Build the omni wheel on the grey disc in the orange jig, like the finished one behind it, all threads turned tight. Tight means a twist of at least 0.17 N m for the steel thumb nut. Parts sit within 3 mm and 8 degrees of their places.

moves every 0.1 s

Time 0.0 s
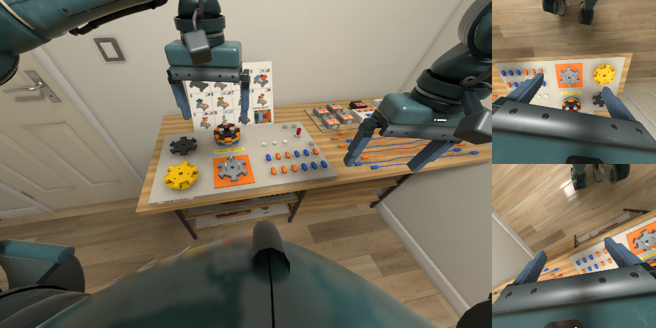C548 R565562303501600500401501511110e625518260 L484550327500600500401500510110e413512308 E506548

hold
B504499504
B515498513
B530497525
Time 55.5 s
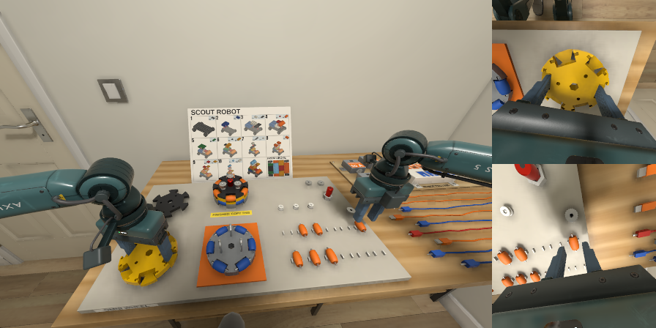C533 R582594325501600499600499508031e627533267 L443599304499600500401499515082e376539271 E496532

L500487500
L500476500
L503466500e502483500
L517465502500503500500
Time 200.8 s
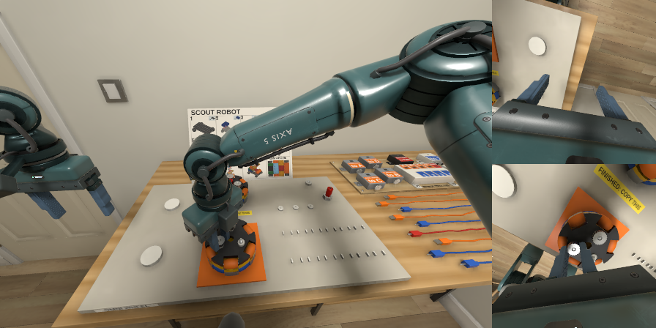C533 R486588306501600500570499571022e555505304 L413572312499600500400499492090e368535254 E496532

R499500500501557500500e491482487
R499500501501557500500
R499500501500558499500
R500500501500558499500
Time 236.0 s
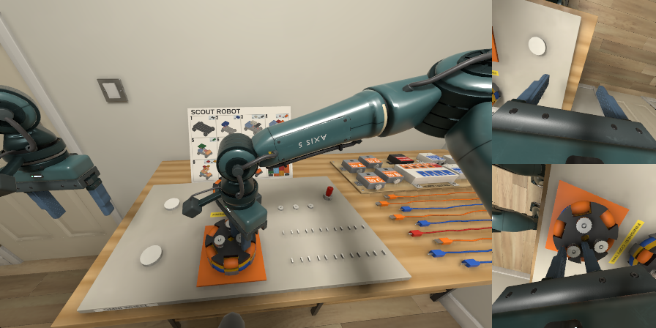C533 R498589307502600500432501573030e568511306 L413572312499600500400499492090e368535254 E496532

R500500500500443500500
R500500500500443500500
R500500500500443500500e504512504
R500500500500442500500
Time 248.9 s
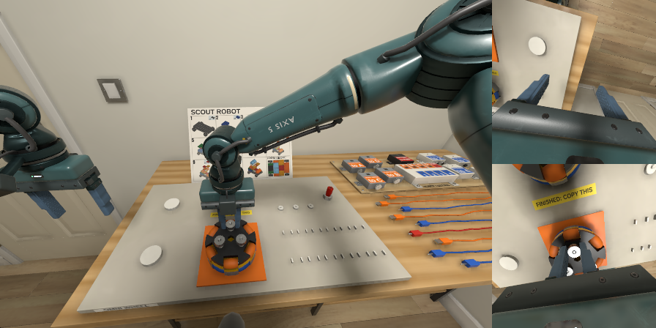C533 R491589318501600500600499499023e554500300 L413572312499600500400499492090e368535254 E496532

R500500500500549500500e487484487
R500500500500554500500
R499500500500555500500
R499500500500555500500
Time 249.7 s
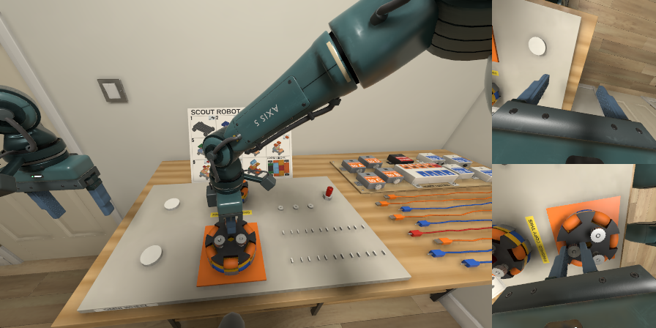C533 R492589317501600499510499400023e542488288 L413572312499600500400499492090e368535254 E496532

R499499502501519500500
R499499502500509500500
hold
hold
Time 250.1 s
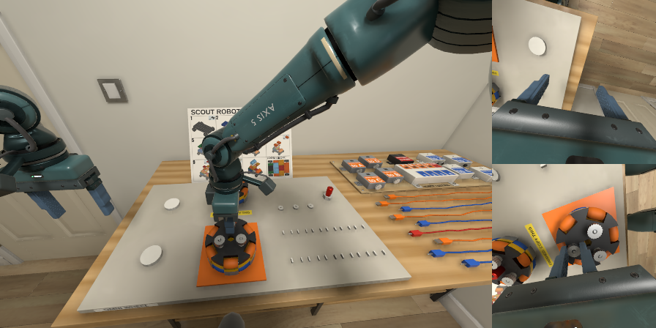C533 R491589317501600499498499400022e540487287 L413572312499600500400499492090e368535254 E496532

R500500502501500500513
hold
R500500500500500500500
hold
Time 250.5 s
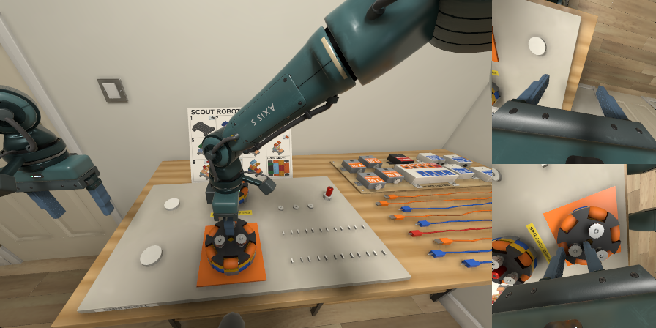C533 R491589318501600500498500400035e540487286 L413572312499600500400499492090e368535254 E496532

R500496499500493500500
R500490499500481500500
R499487497499467500500
R497489493499454500500
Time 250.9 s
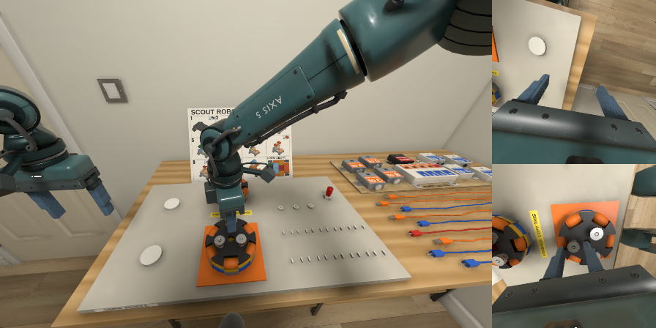C533 R491584317501600500534499406035e544487288 L413572312499600500400499492090e368535254 E496532

R494493488500446500500
R493497484500444500500
R492500483500444500500
R492502483500444500500
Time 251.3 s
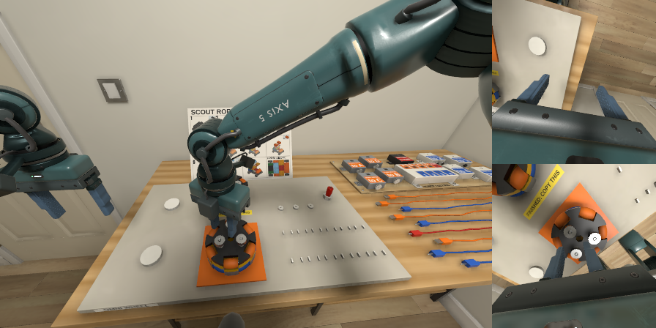C533 R488584310502600500593499463035e549491293 L413572312499600500400499492090e368535254 E496532

R493505486500447500500
R496511492499452500500
R498513497499463500500
R500510499500476501500
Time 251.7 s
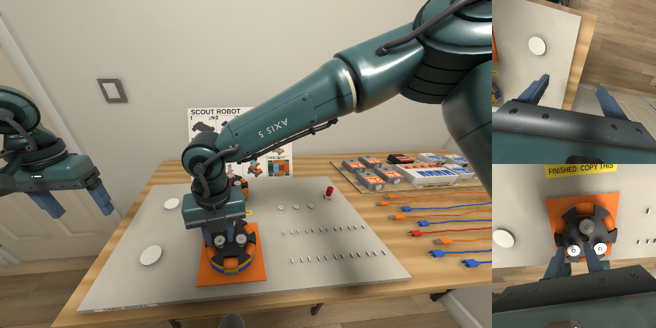C533 R486588307502600500597498526035e551498299 L413572312499600500400499492090e368535254 E496532

R500505500500487501465
R500502500
hold
hold
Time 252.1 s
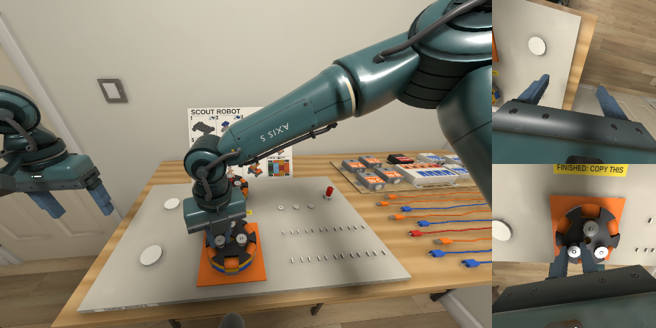C533 R486589307501600500594499533022e552500300 L413572312499600500400499492090e369535254 E496532

hold
hold
R501500500500506499500
R501500500500517499500
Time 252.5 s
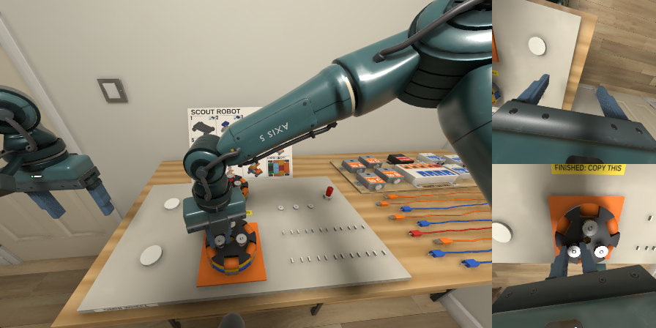C533 R486589307501600500595499531022e551499300 L413572312499600500400499492090e368535254 E496532

R500500500500532500500e492488490
R500500501500546500500
R501500501500553499500
R501500500500555499500
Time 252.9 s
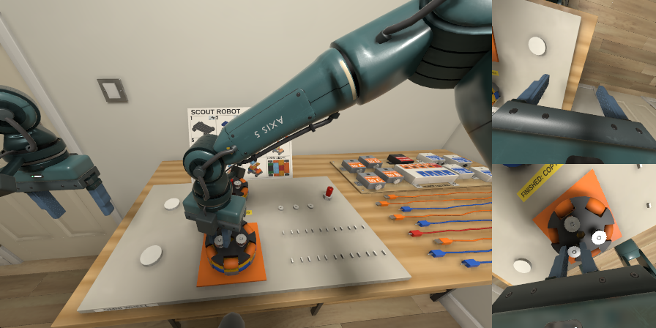C533 R486589307501600500592499461023e547494295 L413572312499600500400499492090e368535254 E496532

R500500500501555499500
R500500500500555500500
R500500500500552500500
R499500500500547500500
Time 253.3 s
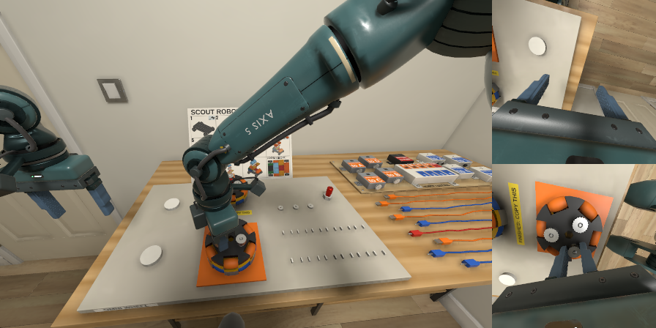C533 R486589307501600500538499407023e541488287 L413572312499600500400499492090e368535254 E496532

R499500500500537500500
R499500501500524500500
R500500501500513500500
hold
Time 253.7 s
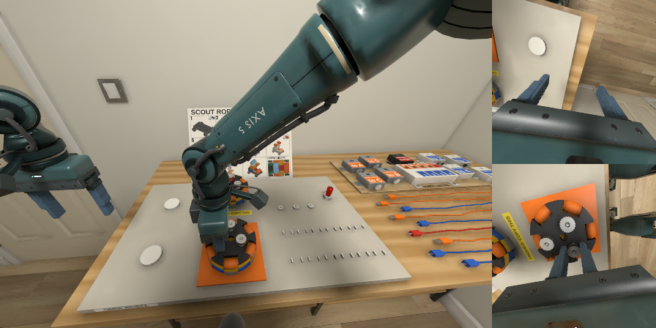C533 R486589306501600499507499400022e537485283 L413572312499600500400499492090e368535254 E496532

R499500501501501500500
hold
hold
R499500501500500500510
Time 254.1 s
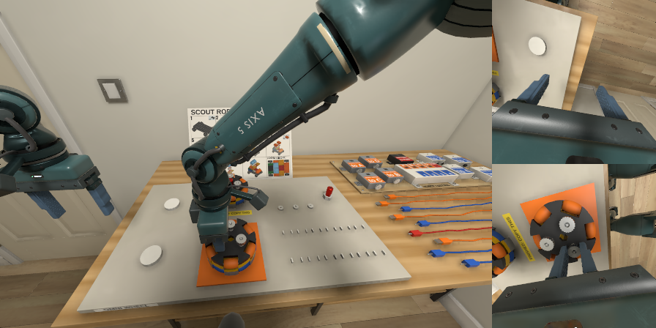C533 R486589306502600500507500400022e537485283 L413572312499600500400499492090e368535254 E496532

hold
hold
hold
R501497500
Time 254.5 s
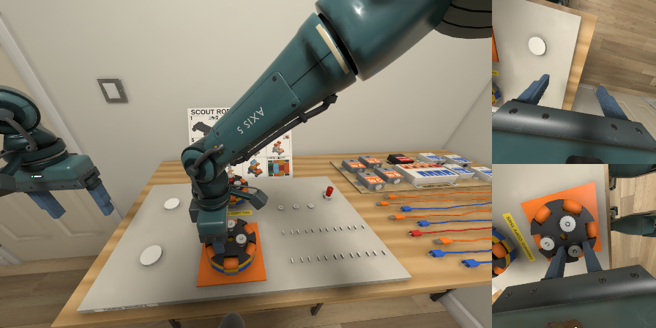C533 R486588307502600500507500400032e537485283 L413572312499600500400499492090e368535254 E496532

R501492500500499500500
R508488504500495500504
R520487512500489500500
R533491520500483500500
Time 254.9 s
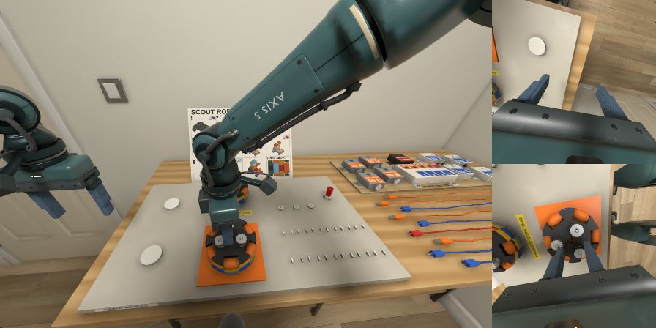C533 R492583310501600500518500402036e543484283 L413572312499600500400499492090e369535254 E496532

R543496525500478500500
R549499528500474500500e558516521
R551500529500473500500e570530527
R551501530500473500500e572540523
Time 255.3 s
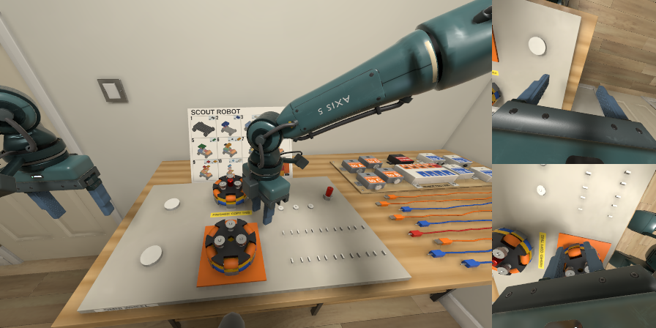C533 R513583322501600499554499416036e568491291 L413572312499600500400499492090e368535254 E496532

R551501531500474500500e562538512
R551500531500474500500e553536504
R551500530500473500500e544530498
R551501530500473500500e535522493
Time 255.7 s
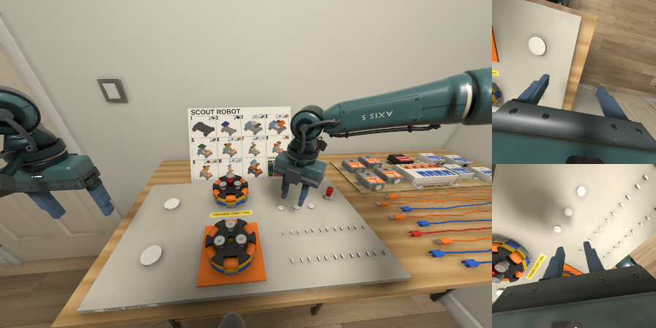C533 R536584335500600499583499444036e592507294 L413572312499600500400499492090e368535254 E496532

R551500530501473500500e528518492
R550500529501473499500e527524494
R550500529500473499500
R548501528500475500500
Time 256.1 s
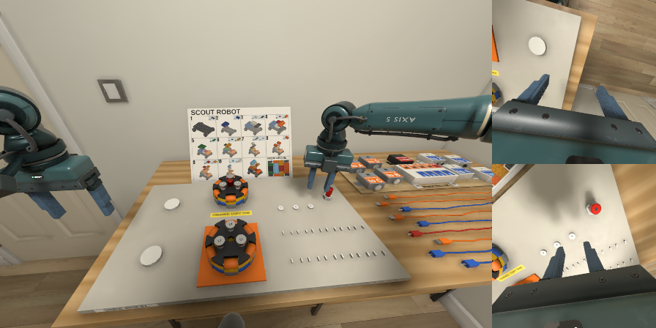C533 R558584347501600499598499481036e604517291 L413572312499600500400499492090e368535254 E496532

R543500525501477500500
R535501520500481500500
R524503514500486500500
R513506508501492499500
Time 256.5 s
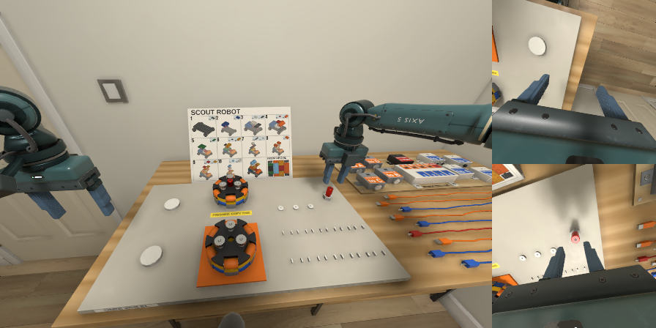C533 R572585354500600499600500506036e607521290 L413572312499600500400499492090e368535254 E496532

R505506504501497499500
R501504501
hold
hold
hold
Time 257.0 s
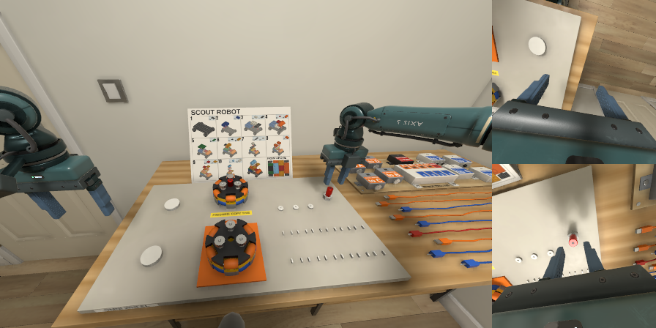C533 R572587355501600499600499507036e607522291 L413572312499600500400499492090e368535254 E496532

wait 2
R500505500
R499510501
R499514501
R499514501
